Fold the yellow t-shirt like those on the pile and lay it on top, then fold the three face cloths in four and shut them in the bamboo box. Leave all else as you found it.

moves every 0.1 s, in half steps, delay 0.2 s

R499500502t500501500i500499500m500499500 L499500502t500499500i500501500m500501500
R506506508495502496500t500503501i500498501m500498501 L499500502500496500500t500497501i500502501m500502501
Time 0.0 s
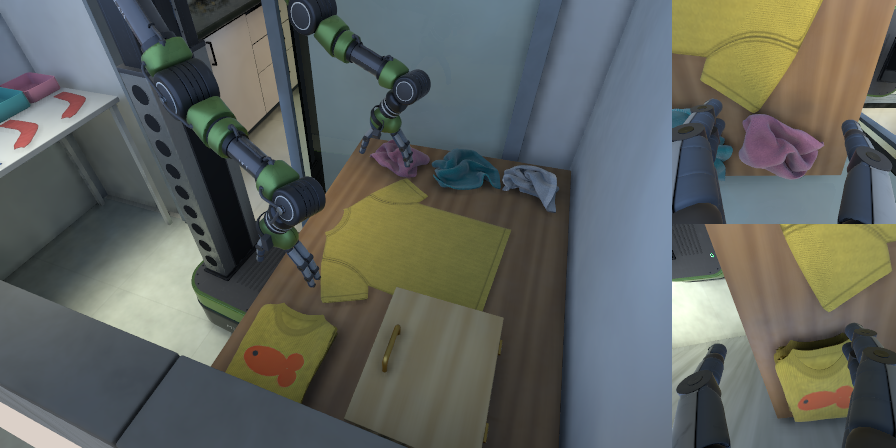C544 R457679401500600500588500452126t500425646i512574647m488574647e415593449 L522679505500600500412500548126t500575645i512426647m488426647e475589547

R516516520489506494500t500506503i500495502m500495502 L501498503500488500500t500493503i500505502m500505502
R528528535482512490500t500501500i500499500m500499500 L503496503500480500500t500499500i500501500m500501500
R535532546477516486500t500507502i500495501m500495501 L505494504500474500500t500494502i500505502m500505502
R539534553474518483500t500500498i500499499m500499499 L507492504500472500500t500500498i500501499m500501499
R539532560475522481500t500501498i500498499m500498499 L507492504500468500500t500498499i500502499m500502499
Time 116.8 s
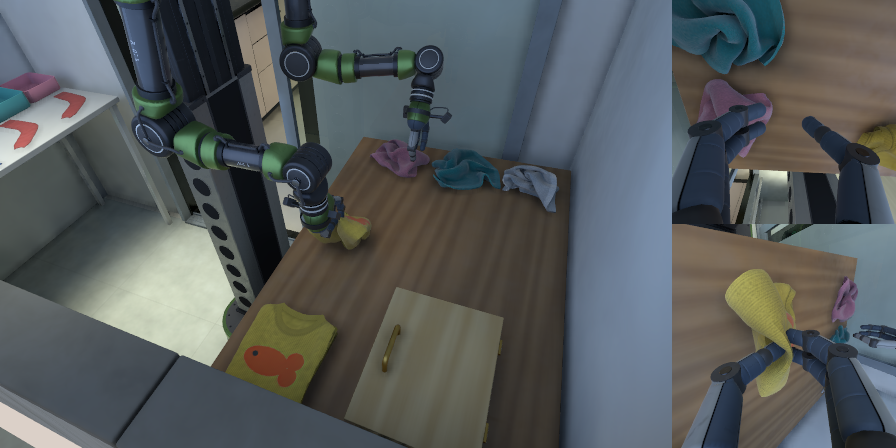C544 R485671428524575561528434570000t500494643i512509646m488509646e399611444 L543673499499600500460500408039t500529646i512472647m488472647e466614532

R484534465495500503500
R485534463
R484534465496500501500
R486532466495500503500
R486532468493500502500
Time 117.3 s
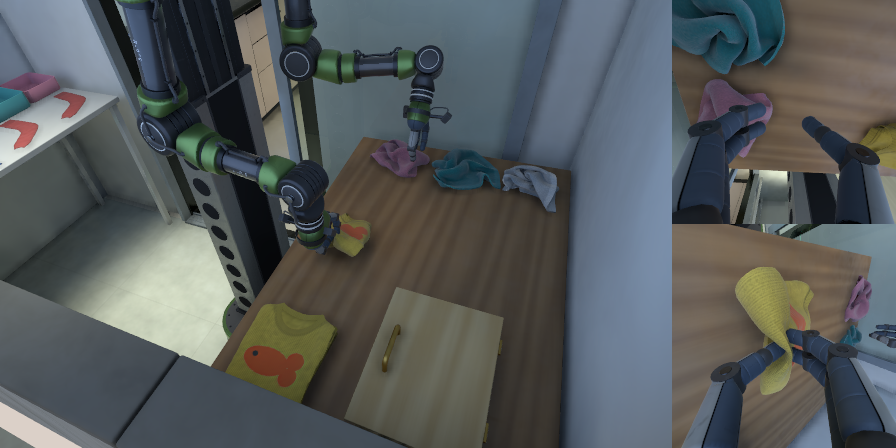C544 R482677421523577559528436572000t500494643i512509646m488509646e402611446 L543673499499600500460500408039t500529646i512472647m488472647e466614532

R486530468
R485530470493500502500
R487530470
R486530472495500503500
R489530471495500503500
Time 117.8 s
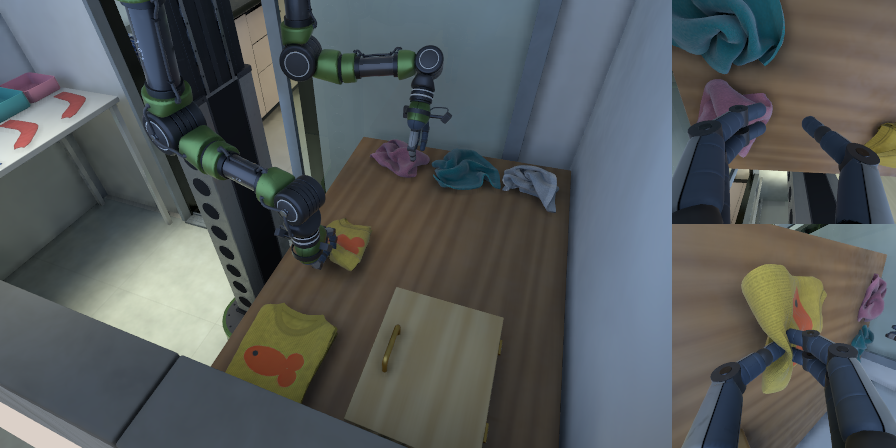C544 R480683415522579556529439574000t500494643i512509646m488509646e404611446 L543673499499600500460500408039t500529646i512472647m488472647e466614532

R488530473493500502500
R488528473493500502500
R488528473493500502500
R488526473495500503500
R487526475495500503500
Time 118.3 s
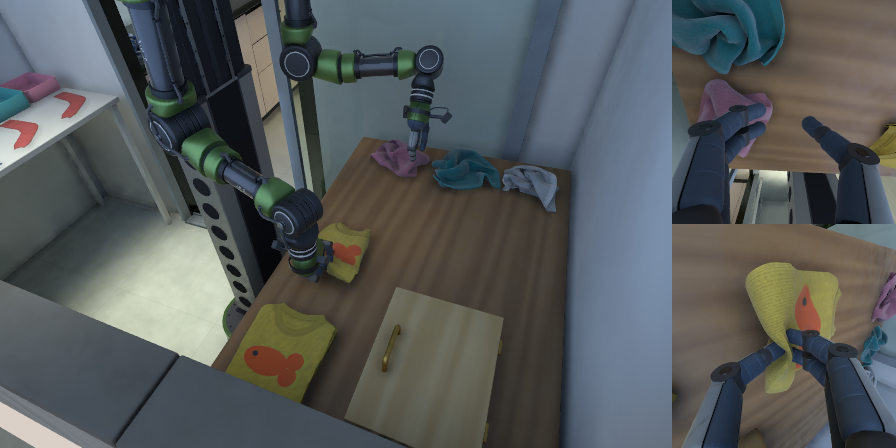C544 R477688409521582554530442576000t500494643i512509646m488509646e406612446 L543673499499600500460500408039t500529646i512472647m488472647e466614532

R489526477495500503500
R491526478495500503500
hold
R495512490
hold
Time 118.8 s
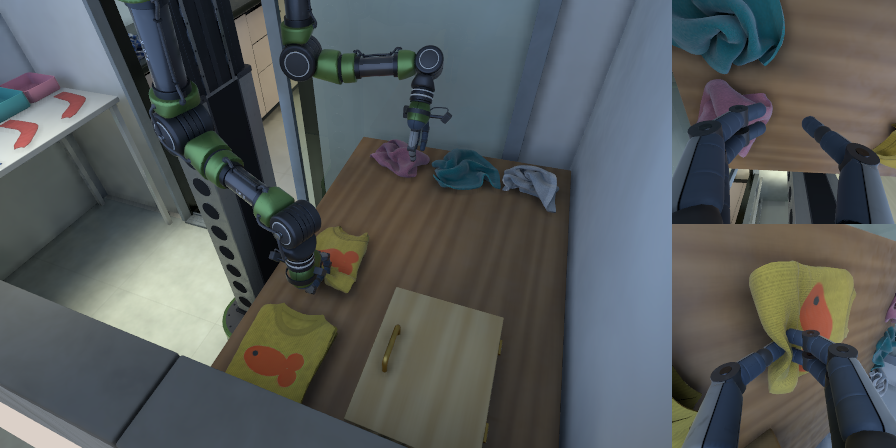C544 R476693405520583551531445578000t500494643i512509646m488509646e408612445 L543673499499600500460500408039t500529646i512472647m488472647e466614532

hold
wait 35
R500504500498500499500
R500508500t500505498i500493497m500494497
R498510499497500501500t500499500i500498499m500499499
R498510499497500501500t500492502i500504500m500505500
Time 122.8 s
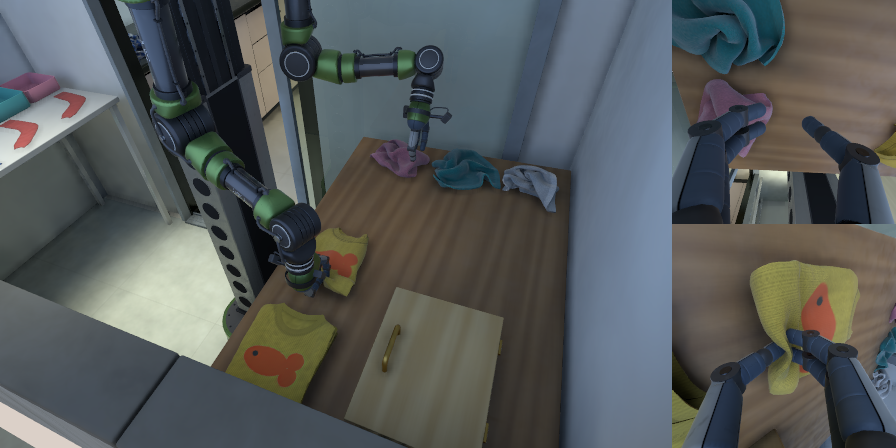C544 R475693404520584551531446578000t500494643i512509646m488509646e409612445 L543673499499600500460500408039t500529646i512472647m488472647e466614532

R497508497t500490502i500506500m500507501
R497506497496500501500t500491502i500506500
R497504495t500493501i500506501m500506501
R497504495496500501500i500505500
R497502495495500503500t500495500i500505500m500505500
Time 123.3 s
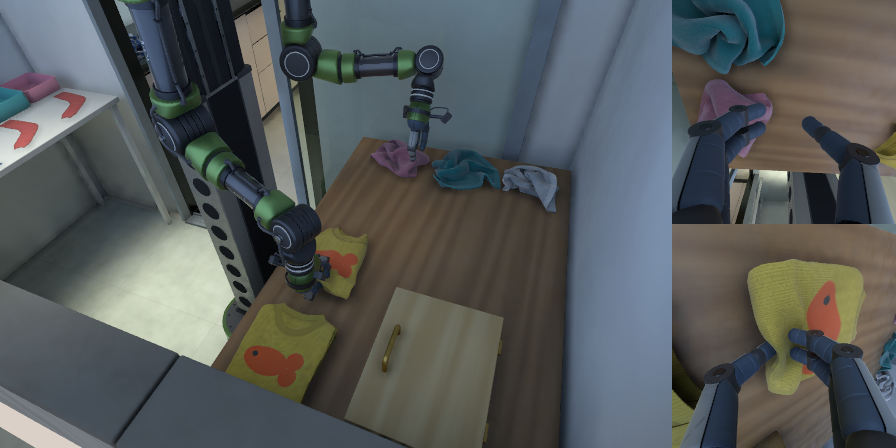C544 R475695404519585549531447579014t500484645i512515646m488515647e408612445 L543673499499600500460500408039t500529646i512472647m488472647e466614532

R496500492492500504500t500497500
R494498492491500503500t500495500i500505500m500505500
R493496489491500503500m500504500
R494496487488500504500t500495500i500506500m500506500
R494494487490500505500i500504500m500504500
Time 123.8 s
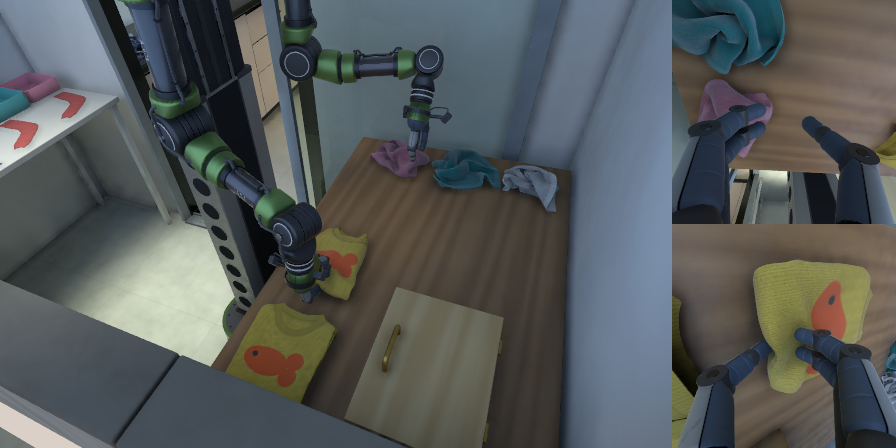C544 R474694402518587545532451581027t500477646i512521646m488521647e408612446 L543673499499600500460500408039t500529646i512472647m488472647e466614532

R494492487488500504500t500495500i500506500m500506500
R492490487490500505500i500503500m500503500
R491486489490500505500t500495500i500505500m500505500
R488482492491500503500
R485476493491500503500t500496500i500504500m500504500
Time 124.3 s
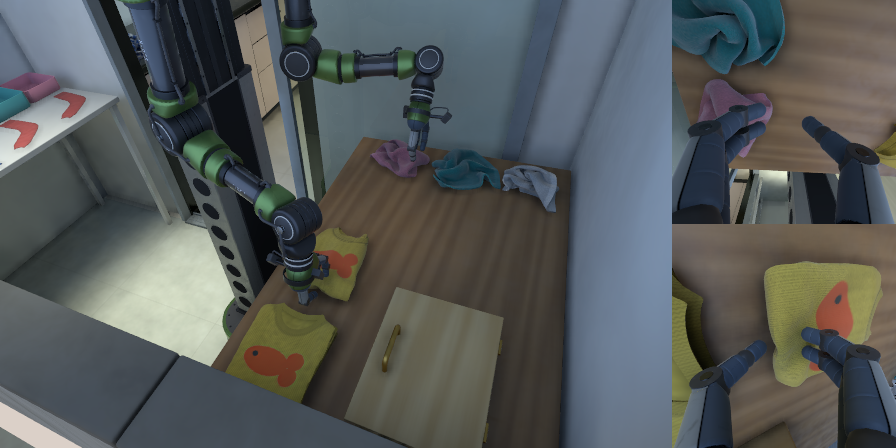C544 R473693399515591539533458585040t500471646i512528646m488528647e407612446 L543673499499600500460500408039t500529646i512472647m488472647e466614532

R482470496491500503500t500497500i500503500m500503500
R480464497491500503500t500497500i500503500m500504500
R479462499491500503500t500497500i500504500m500504500
R478466503491500503500t500497500
R477470505491500503500
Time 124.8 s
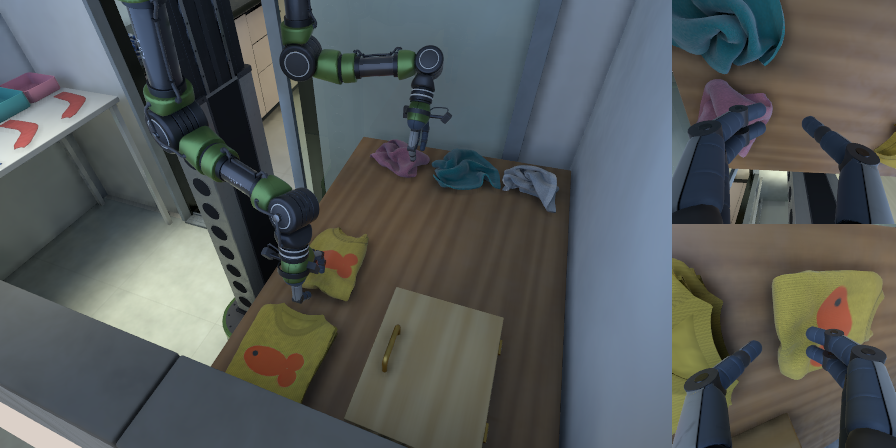C544 R470687398513593533534464587050t500466646i512533646m488533647e403611449 L543673499499600500460500408039t500529646i512472647m488472647e466614532

R476478509490500499500
R475484513489500494500
R473488516489500490500
R472490520489502488500
R471492524489502488500
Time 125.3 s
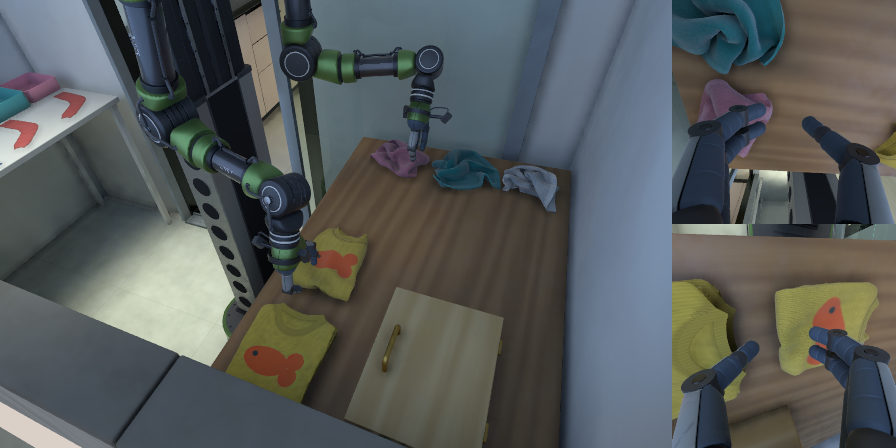C544 R466682399514595527534470589055t500463646i512535646m488535647e396608453 L543673499499600500460500408039t500529646i512472647m488472647e466614532

R468494527487500487500
R467494529487500487500
R467496529487500487500
R475498523
hold
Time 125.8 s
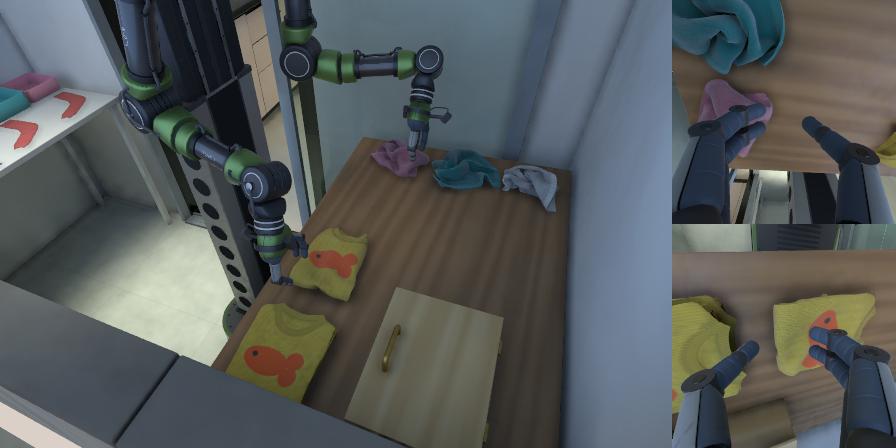C544 R460680404521596519532475591055t500463646i512535646m488535647e386603460 L543673499499600500460500408039t500529646i512472647m488472647e466614532

hold
hold
hold
hold
hold
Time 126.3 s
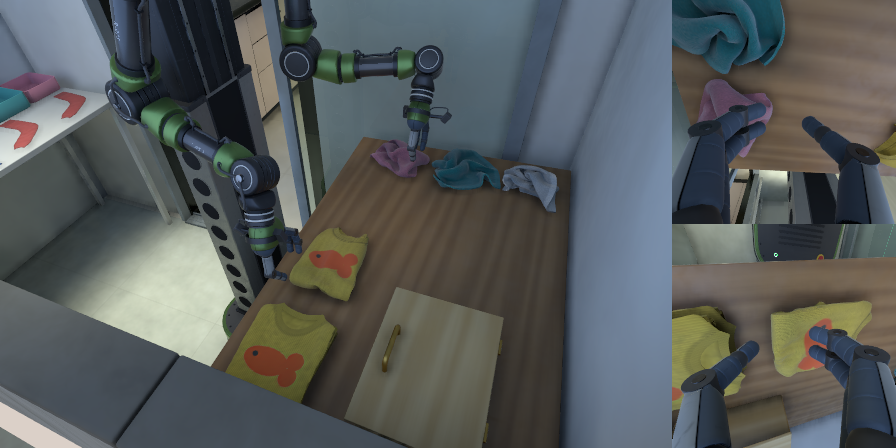C544 R458680406524596516532476592055t500463646i512535646m488535647e382601462 L543673499499600500460500408039t500529646i512472647m488472647e466614532

hold
R501504503 B499498500
R506504506 B499496500
R509502510 B498494500
R513502511 B498493500
R516502514 B497491500
R520502517 B496490500
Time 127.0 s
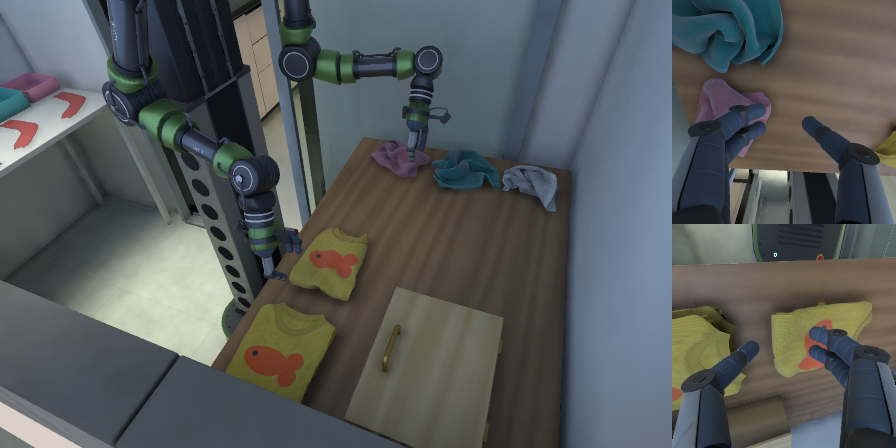C544 R458680406524596516532476592055t500463646i512535646m488535647e380601458 L542673498499600500460500408039t500529646i512472647m488472647e464614530

R523502520 B496488500
R524502523 B495487500
R527502526 B495486500
R531502527 B495486500
R532502530 B495485500
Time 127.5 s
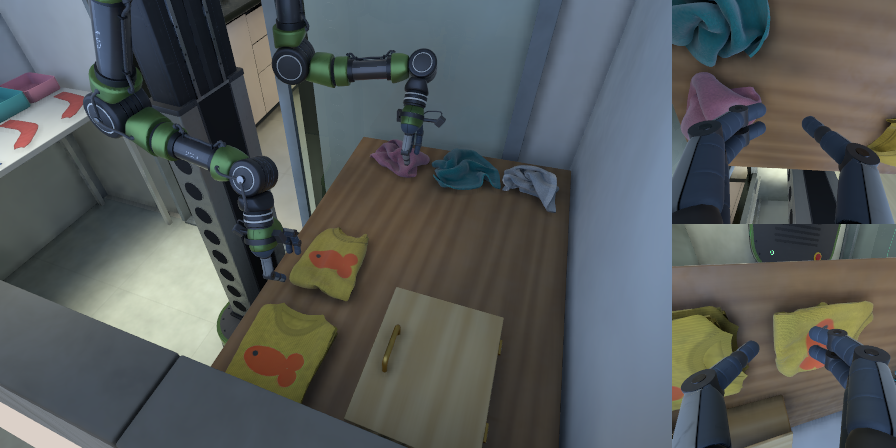C544 R457680405524596516532476592055t500463646i512535646m488535647e373602446 L537673494499600500460500408039t500529646i512472647m488472647e459614526

R536502531 B494484500
R534502530 B494484500
R532502532 B495484500
R532502530 B495484500
R534502530 B495485500
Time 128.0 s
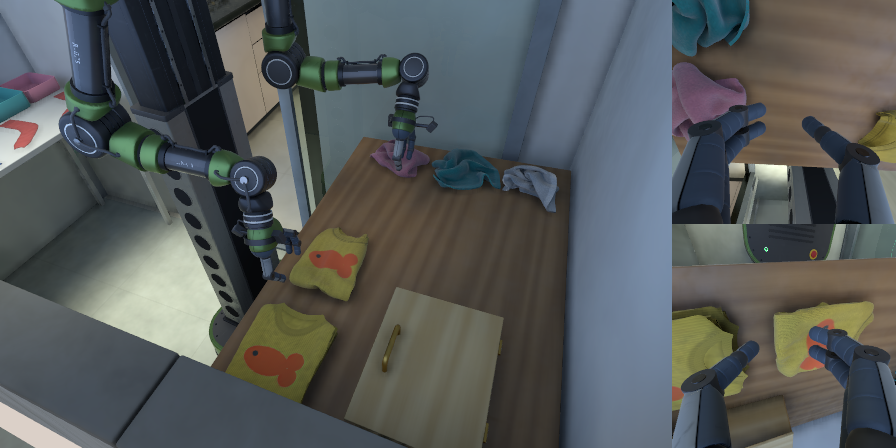C544 R457680405524596516532476592055t500463646i512535646m488535647e367604431 L531673488499600500460500408039t500529646i512472647m488472647e453614520

R532502530 B495486500
R531502527 B495487500
R527502526 B495488500
R524502523 B496489499
R521502520 B497490499
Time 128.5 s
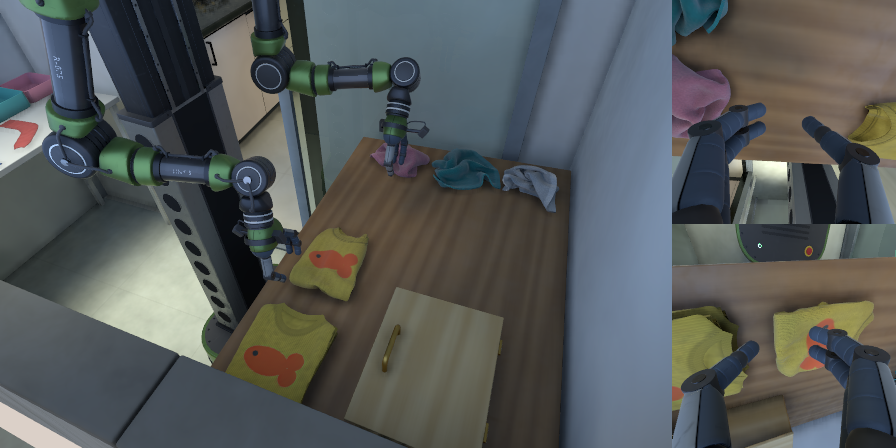C544 R457680405524596516532476592055t500463646i512535646m488535647e365606419 L525673483499600500460500408039t500529646i512472647m488472647e447614515

R520502517 B497492500
R514502513 B498494501
R511500512 B499496500
hold
hold
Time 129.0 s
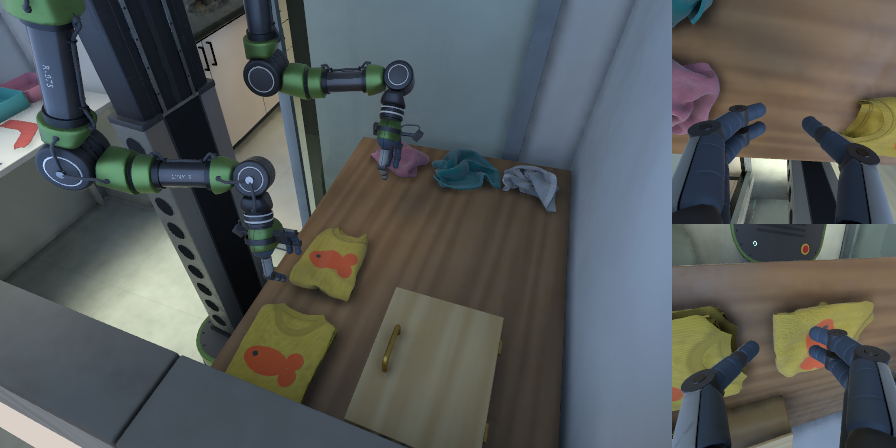C544 R458680406524596516532476592055t500463646i512535646m488535647e365607414 L521673480500600500460500408039t500529646i512472647m488472647e444614512

hold
hold
R500502500
hold
hold
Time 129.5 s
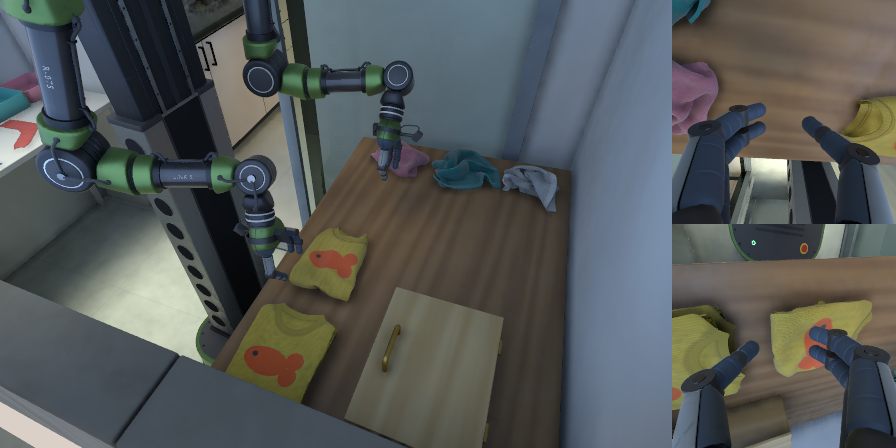C544 R458680406524596516532476592055t500463646i512535646m488535647e365607414 L521673479499600500460500408039t500529646i512472647m488472647e444614512

R499504502501502498500 L489502469501500498500t500501500m500499500
R499504502500502494500t500501500m500499500 L478502440503498497500i500499500
R499506504501504492500i500499500 L468502413504498495500
R501508504501504492500i500500501 L465504404504498495500t500501500m500499500
R501508504501504492500t500504499i500497500m500497499 L464504401504498495500
R503510505501504492500t500502500m500498500 L464506401t500501500i500499500m500499500
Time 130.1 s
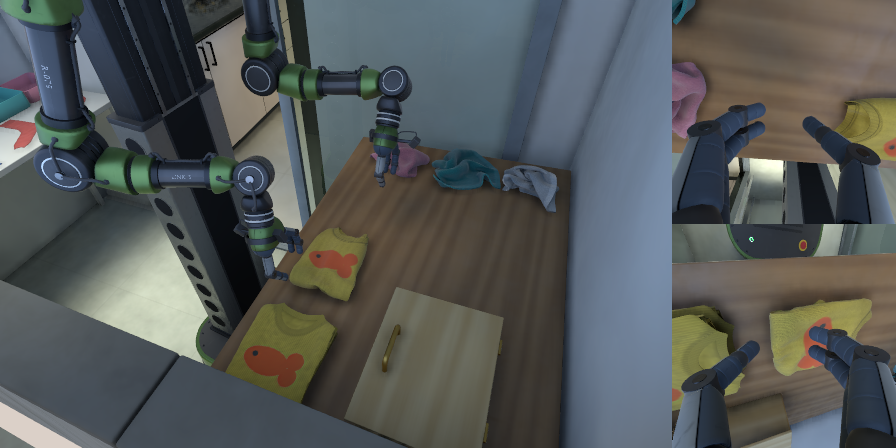C544 R458680406528595516533475591054t500464646i512535647m488535647e364607414 L518673469501600502461502408041t500530646i512471647m488472647e443614514

R501510503501504492500t500504499m500497499 L462506401502498494500
R501512503501504492500t500500501i500499500m500500501 L461506402502498494500t500501500i500499500m500499500
R499512502501504492500t500501500i500499500m500499500 L461506402502498494500
R501512504499504489500 L461506404502498494500t500501500i500499500m500499500
R501512504i500499500 L462508407
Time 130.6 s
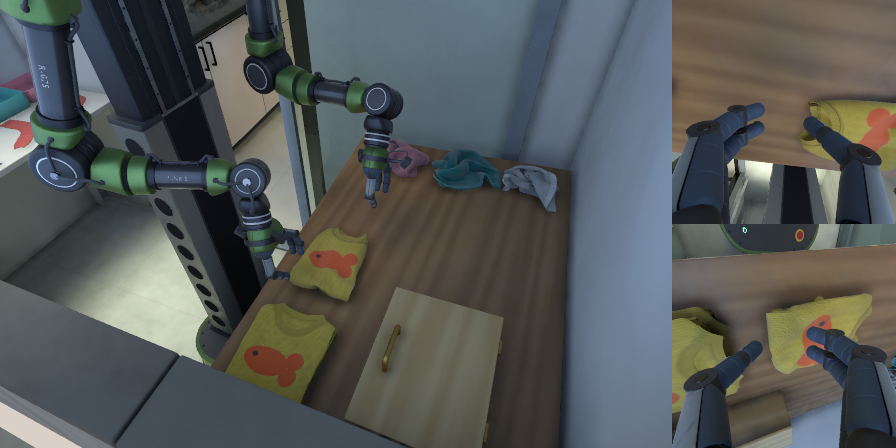C544 R459682407533593516533473590048t500467646i512533647m488533647e363606413 L511673450505600505462506408043t500531646i512471647m488470647e446614516

R501512503499504489500 L459508408503500497500t500501500i500499500m500499500
R501512503501504492500t500504500i500497500m500497500 L459508408503498497500
R499514502501504490500t500502500 L459508408504498495500
R499514502501504492500t500504500i500497500 L456512405504498495500
R499516502501504492500t500501500 L455516402504500495500
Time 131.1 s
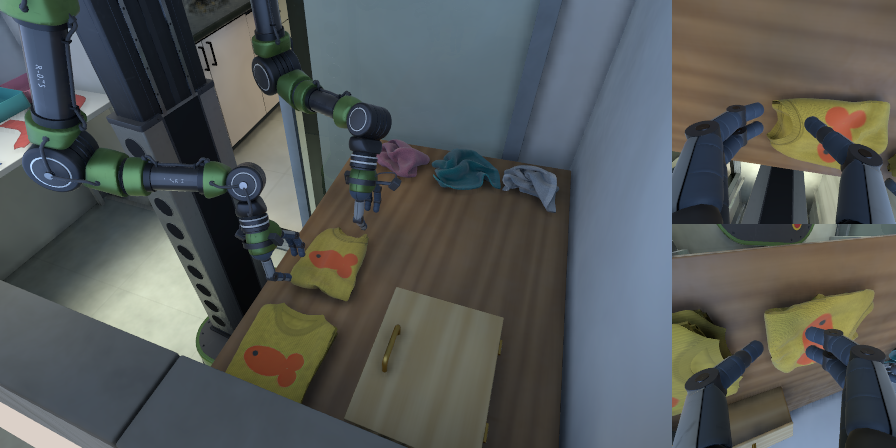C544 R459684407539591515534471589043t500470645i512530647m488530646e361605412 L504675432508599508463510408045t500532646i512470647m488470647e452614512

R499514502501504492500 L450520397504500495500
R499516502501504492500t500501500 L449524394504502495500
R499514502501504490500t500500501i500499500m500499500 L445530393504502495500
R499516502t500499500 L447532395506502496500t500499500
R499516502500502494500t500499500m500499500 L450536403506500496500
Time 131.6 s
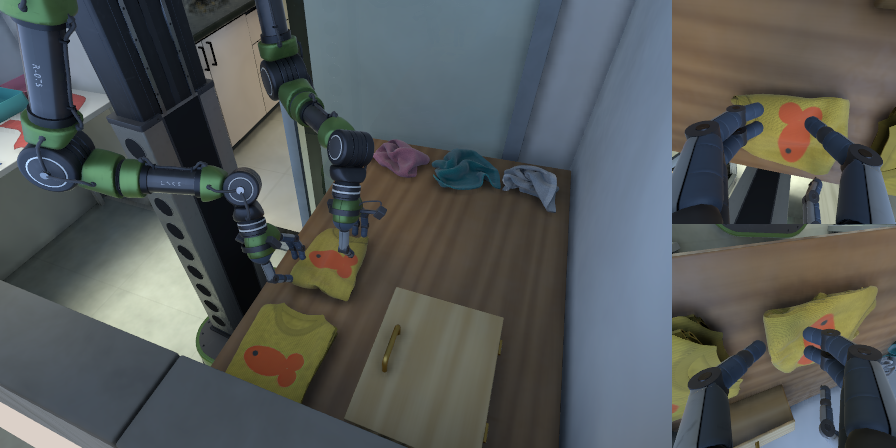C544 R459686408544589514535469588041t500471645i512529647m488529646e359605412 L496678415511599511464514408045t500532646i512470647m488470647e457614503

R499516502 L457536414506500496500
R499516502 L465536433504500495500
R500516500 L474536451504500495500
R500518500 L484534471504500495500
R499520502 L492532487
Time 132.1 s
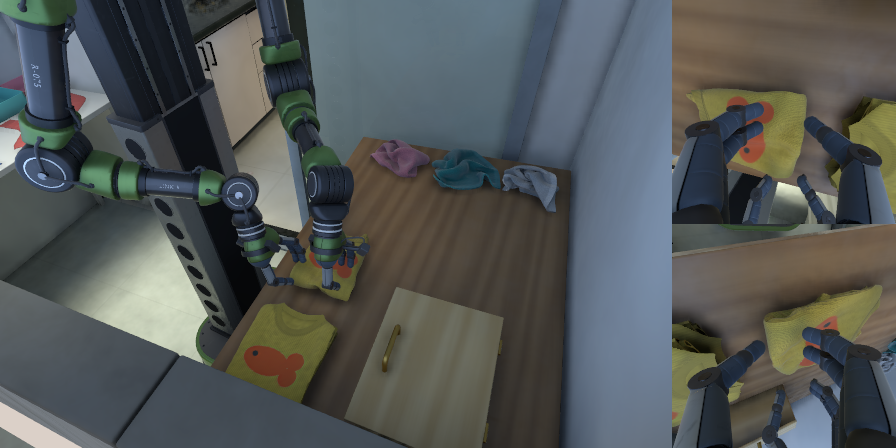C544 R460689408547587514535467588041t500470646i512528647m488528646e359605411 L487685397515598515464520409044t500531646i512470647m488470647e461611486

R499520502 L497532497503500499500
R499522502 L500532500
R500522500 L500532500503500499500
R500522500 L500532500
R500522500 L499532502
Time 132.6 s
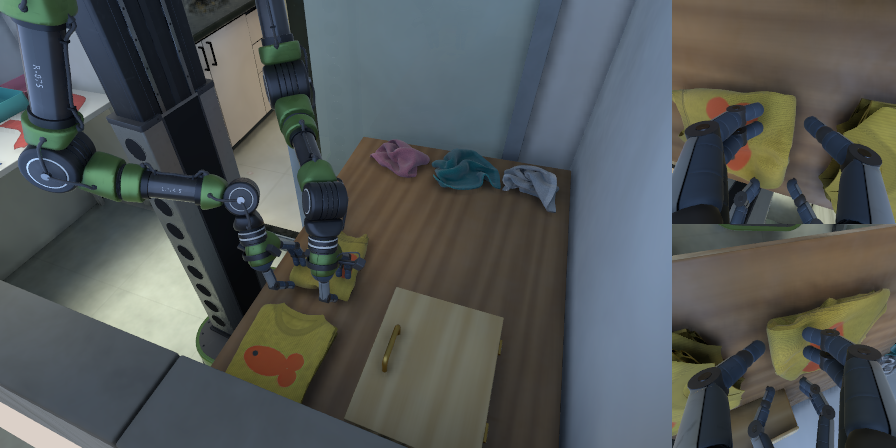C544 R459693408547587514535468588041t500470646i512528647m488528646e360605411 L486691395516597517464522409044t500531646i512470647m488470647e461609481

R499524502 L500532500503500499500
R499524502 L500530500
R499524502 L500528500
R499518502 L499522502
hold
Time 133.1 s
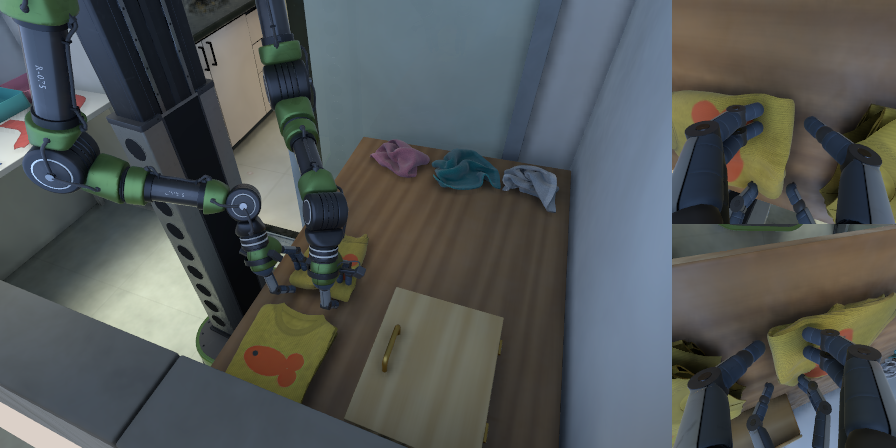C544 R459697408547587514535468588041t500470646i512528647m488528646e362606411 L486697395517597519465524410044t500531646i512470647m488470647e462608478

hold
Lm500501500
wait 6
Lm500501499
hold
hold
hold
hold
R501506504t500502500i500498500m500498500 L499504502t500498500i500503500m500502501
R501508504503500499500t500503500 L501506504503500499500t500496499i500503499m500502500
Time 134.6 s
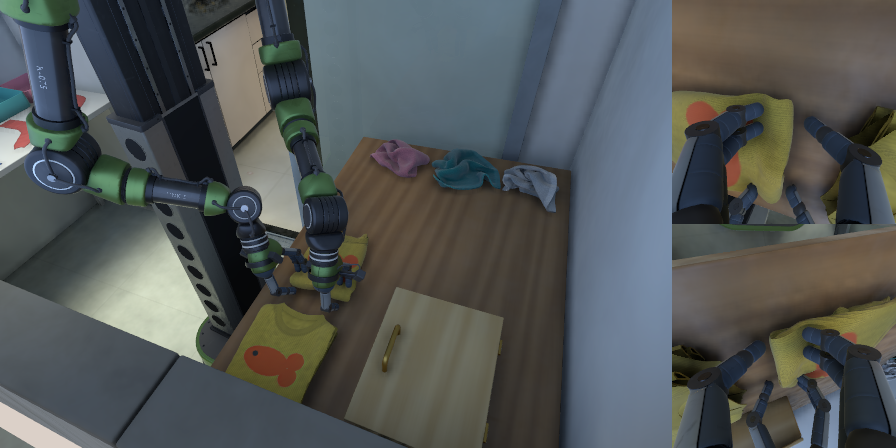C544 R460698408547587513535468588040t500471645i512528647m488528646e362606411 L486698395517597519464524410044t500531646i512470647m488470646e462608478

R502510507t500509498i500493499m500493499 L502506507t500490498i500508498m500506499
R502508507t500511497i500491498m500491498 L502506507t500495500i500505500m500505500
R502506507503500499500t500516495i500487497m500487497 L502504507503500499500t500497501i500504501
R502504507t500510497 L502504507503500499500t500497501i500503501m500504501
R502502507t500507499i500492499m500493499 L504504508503500499500i500504500m500504500
R502502507t500505500i500494499m500494499 L504504508503500499500t500495500i500506500m500505500
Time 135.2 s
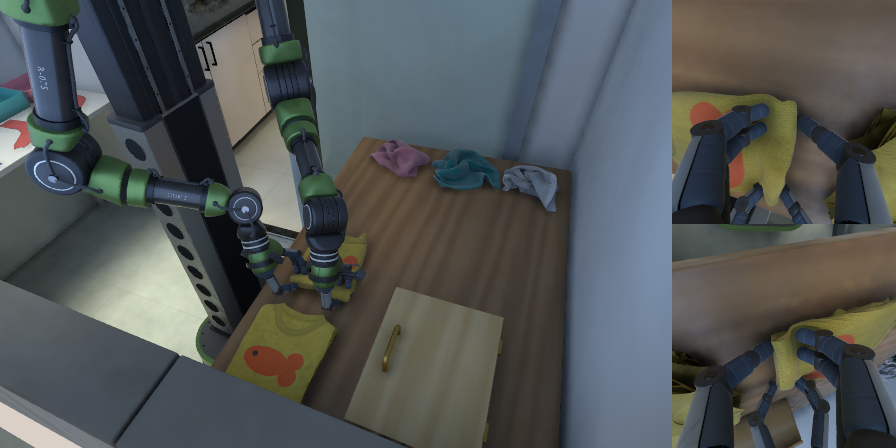C544 R460699409548587514534467588015t500486642i512517645m488517644e363606411 L486699396517596521465526410032t500524645i512476647m488474646e462608478

R502500507t500505499i500494499m500495499 L504504508503500499500t500497500m500505500
R502500507t500506499i500493499m500494499 L502502507t500496500i500506500m500505500
R502500507t500506498i500493498m500494498 L502502507m500505500
R504500508t500507498i500492498m500493498 L501502509t500495500i500506500m500505500
R504500508t500508497i500492497m500492498 L503502509m500505500
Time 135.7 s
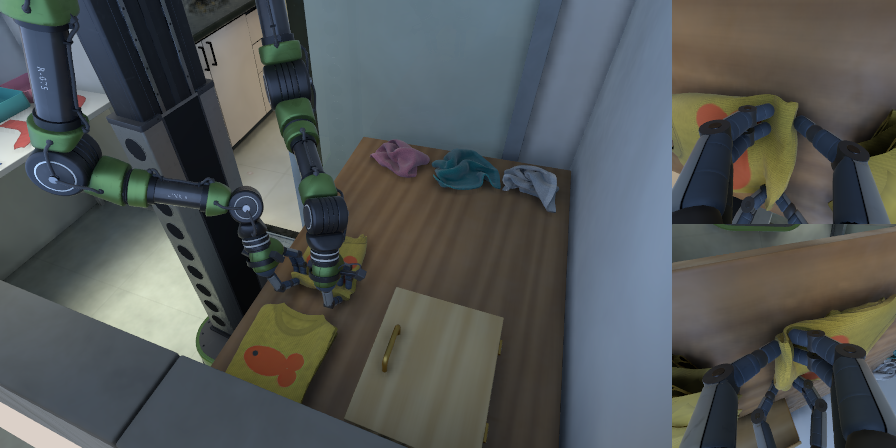C544 R460699410548587515535466588006t500490642i512513645m488513644e363606410 L487699398518596522465528411020t500518646i512482647m488480647e462608478

R504500508i500491497 L503502509m500506500
Rt500509497m500491498 Lt500497499i500504499m500503499
Rt500510496i500490497m500491497 Lt500490496i500509496m500507497
Lt500487494i500511495m500510496
R499502502t500511495i500489496m500490496 Lt500488495i500510496
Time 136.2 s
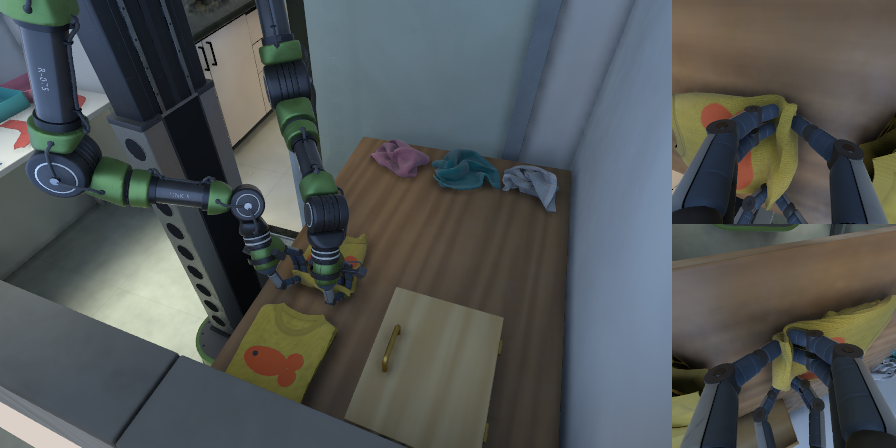C544 R461698411548587515534466588005t500490642i512512645m488512645e363607409 L488698399518596522465528411012t500514645i512487647m488484647e462608479

Rt500512495 Lt500486494i500513495m500512496
Ri500488496m500489496 Lt500486494m500512496
Ri500488495 Lt500486493i500514494
Rt500513494
Ri500488495m500488495
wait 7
R499498502503500499500 L501498503
R499492502 L501492503
R497486503504500499500 L503486503
R497482503 L503482503497500501500
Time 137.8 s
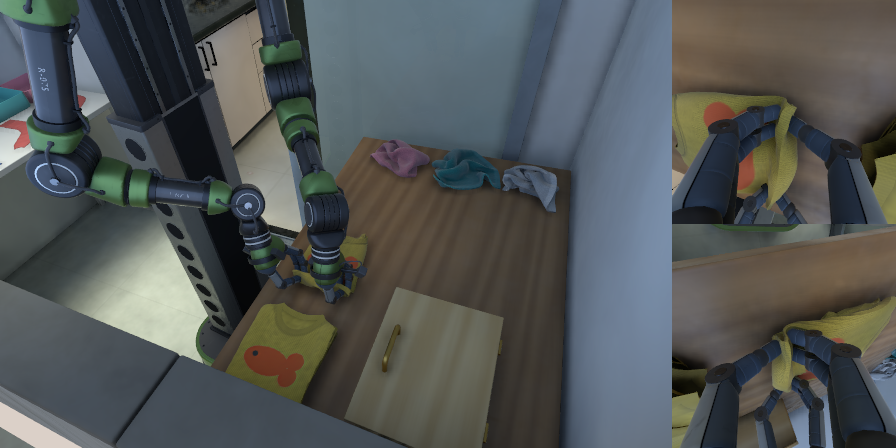C544 R461698411548586515534466587004t500490643i512511646m488511645e363606409 L488698399518596523465528411004t500509643i512489646m488487645e462609480

R497480503503500499500 L503478503
R499478504503500497500 L503476505
R499476504 L503474505
R499474504504500499500 L503474505
R499472504504500499500 L503470505
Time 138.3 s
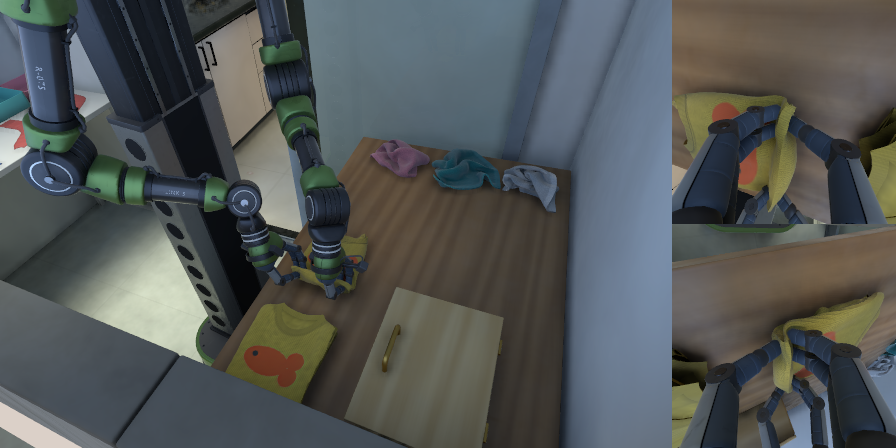C544 R460694412549586517534463587004t500490643i512511646m488511645e361605409 L488694400518596521465527410004t500509643i512489646m488488645e461610482

R501470504 L503468503498500499500
R500466506505500497500 L504466506
R502464507506500496500 L504464506497500501500
R500460506508500496500 L504460508
R502456507508500496500 L506454508
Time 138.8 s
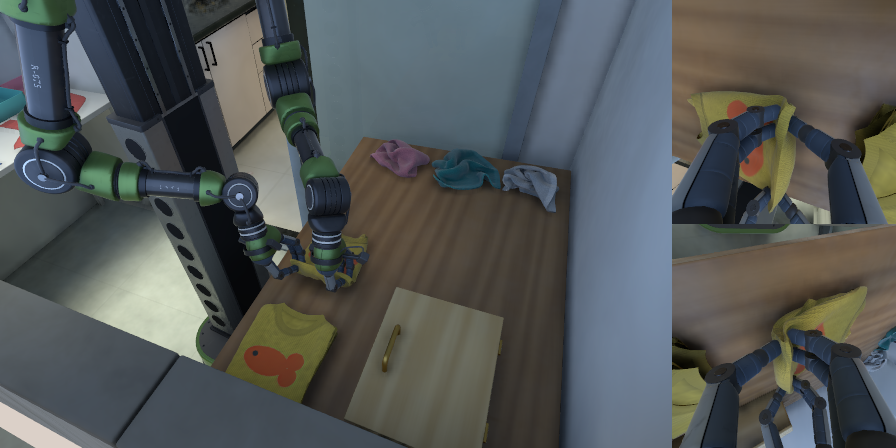C544 R461688412550585519534461586004t500490643i512511646m488511645e358604410 L489688400518596521465526410004t500509643i512489646m488488645e461610485

R502452507509500497500 L505450510497500501500
R503448509508500496500 L507448511
R501446509508500496500 L507446511
R501444509508500496500 L507444511
R503444509509500497500 L505442510498500499500
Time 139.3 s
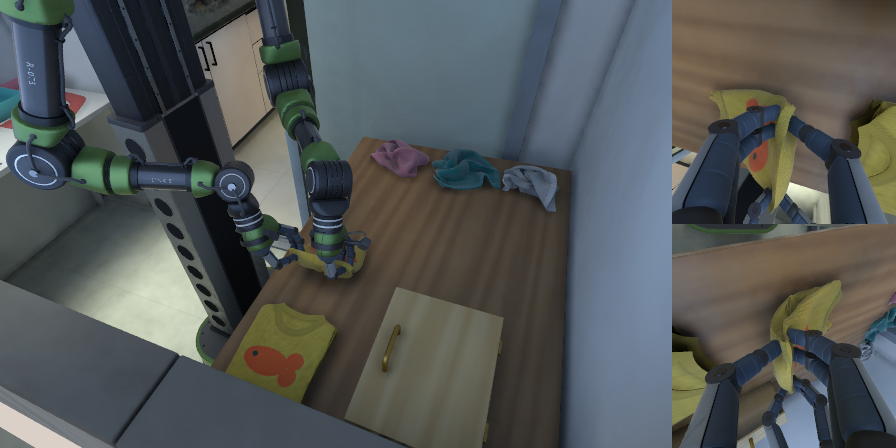C544 R461679414552582524533455583004t500490643i512512646m488511646e355602411 L490679402517597519464524410004t500509643i512489646m488488645e460611489

R503444509509500497500 L505444510497500501500
R503444509508500496500 L505446510
R501446509508500496500 L506448508
R502450507508500496500 L504450508
R503452505509500497500 L504452506
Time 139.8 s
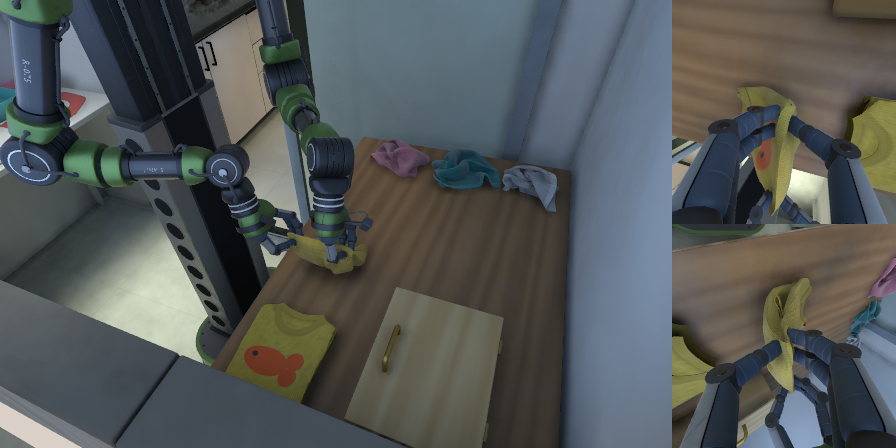C544 R462668415553580528532450581004t500490643i512512646m488512646e352601413 L491668404516597518464523409004t500509643i512489646m488488645e460612491

R503454505509500497500 L504452506
R503454505509500497500 L504454506498500499500
R503456505509500497500 L504454506
R501456504509500497500 L504456508
R503456505510500495500 L503456505
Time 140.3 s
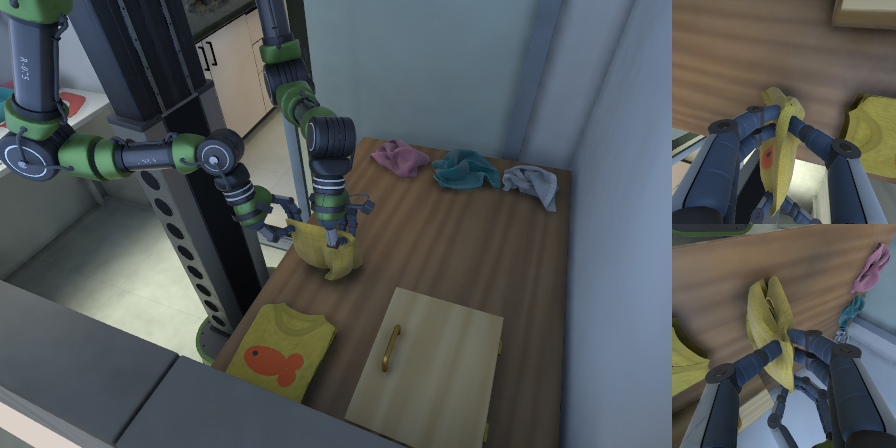C544 R462658416555577533531445578004t500491642i512512646m488512646e351600416 L492658405516597517464522409004t500509643i512489646m488488645e460612491

R501458504510500495500 L503458505499500502500
R501460504510500495500 L503458505
R501460504 L503458505
R501460504508500496500 L503460505
R501462504508500496500 L503462505
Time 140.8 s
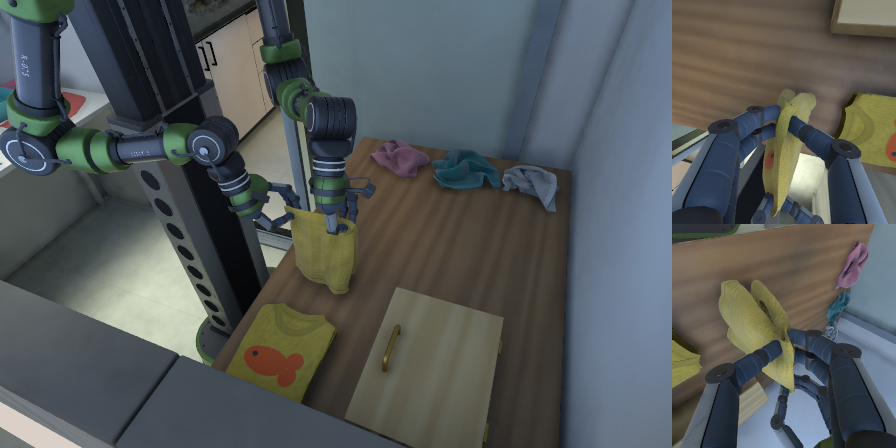C544 R463650417557573538529439574004t500491642i512512646m488512646e350600419 L492650406516597517464521409004t500509643i512489646m488488645e461612491

R499474504 L501474504500500500500
R499484502505500497500 L501484503
R499494502
hold
hold
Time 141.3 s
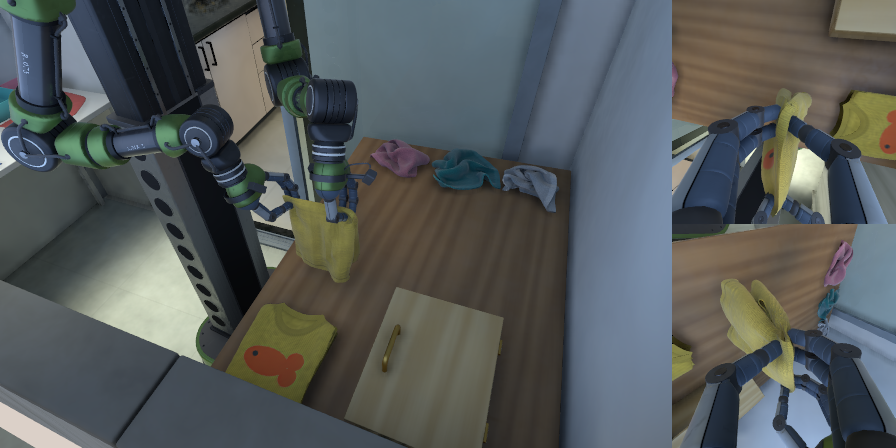C544 R463644418558571540528436571004t500491642i512512646m488512646e350599422 L493644406516597517464521409004t500509643i512489646m488488645e461612490

hold
hold
hold
hold
hold
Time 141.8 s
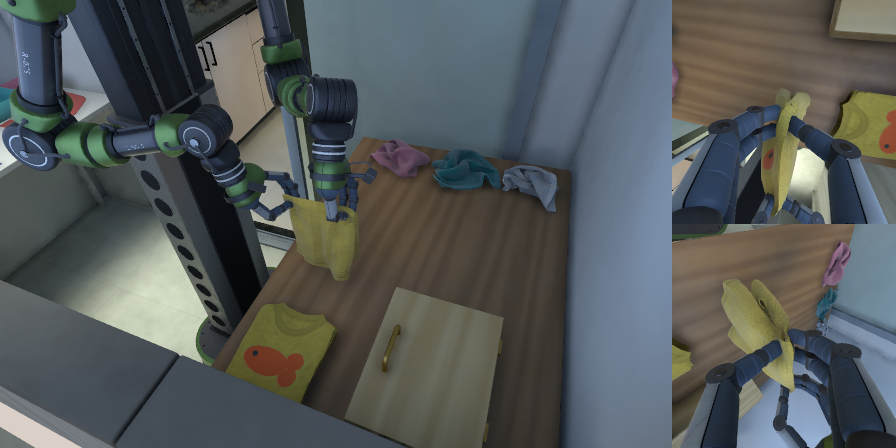C544 R463643418558570541528435571004t500491642i512512646m488512646e350600422 L493643406516597517464521409004t500509643i512489646m488488645e461612490

hold
hold
hold
hold
hold
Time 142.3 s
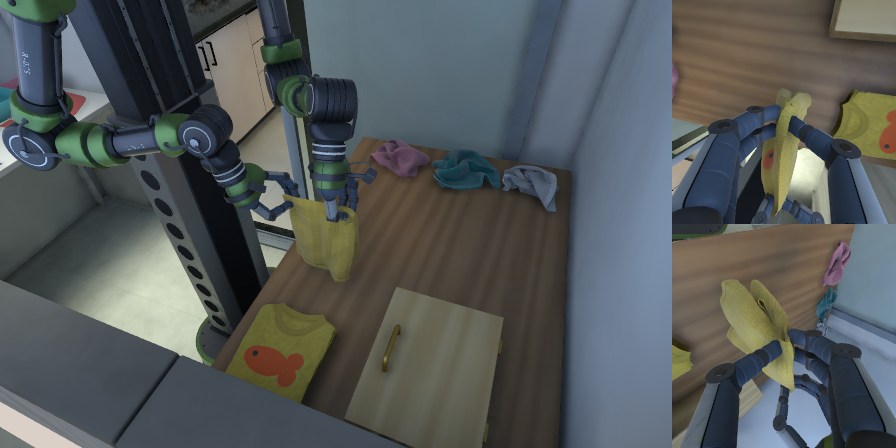C544 R463643418558570541528435571004t500491642i512512646m488512646e350600422 L493643406516597517464521409004t500509643i512489646m488488645e461612490

hold
hold
hold
hold
hold
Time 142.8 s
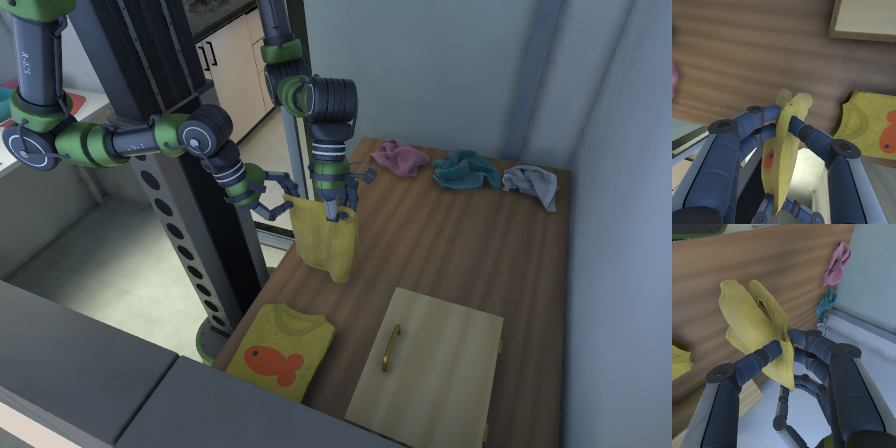C544 R463643418558570541528435571004t500491642i512512646m488512646e350600422 L493643406516597517464521409004t500509643i512489646m488488645e461612490

hold
hold
hold
hold
B500494500
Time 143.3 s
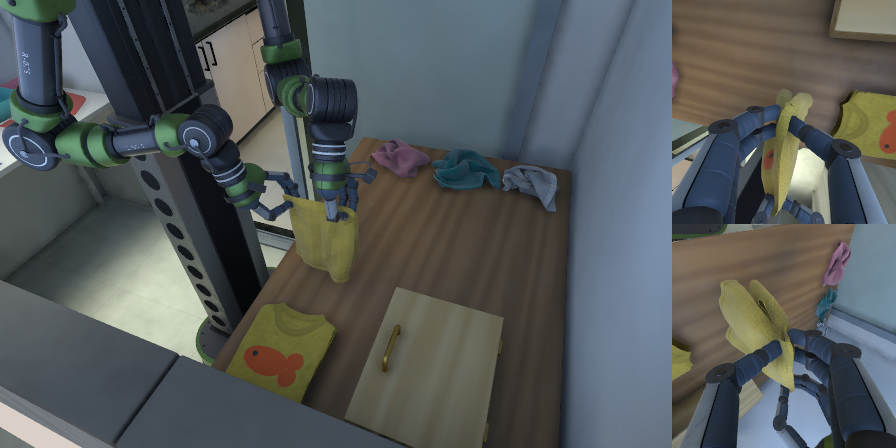C544 R463643418558570541528435571004t500491642i512512646m488512646e350600422 L493643406516597517464521409004t500509643i512489646m488488645e461612490

B501481500
B502466500
B502455500
B502452500
B502457500
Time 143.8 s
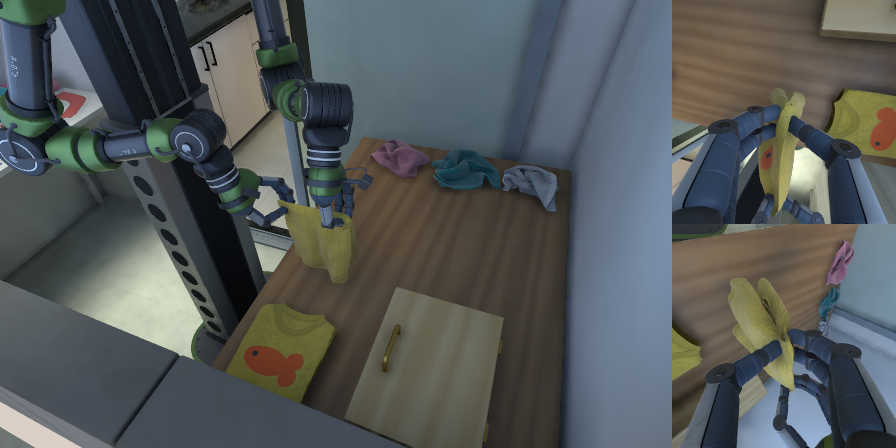C544 R458643408558571540528436571004t500491642i512512646m488512646e345599411 L488643396516597516464521409004t500509643i512489646m488488645e456612479

B502469500
B501485500
L506502513497500501500
hold
hold
